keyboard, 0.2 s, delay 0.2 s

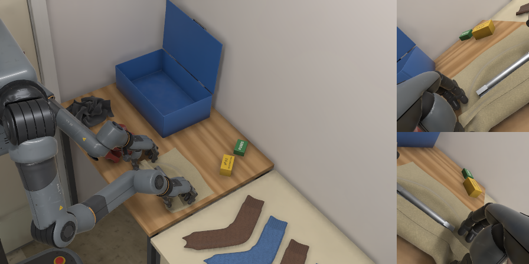R 28 1423 1112, 7 100 4, 81 -8 58, 43, tips 17 16 123, 26 77 125, 6 75 125, -15 75 121. L -92 1424 1277, 6 100 3, -81 7 -59, 47, tips 17 -13 123, 26 -76 125, 6 -76 125, -15 -73 121. Base. Camera 2242, 5 70 71, 100 -7 0

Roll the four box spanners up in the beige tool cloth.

R> d2 w2 j1 z11 L> d2 w2 k1 x5 thumb 1 -16 1 index -1 7 -1 middle 0 4 -1 ring 1 7 0
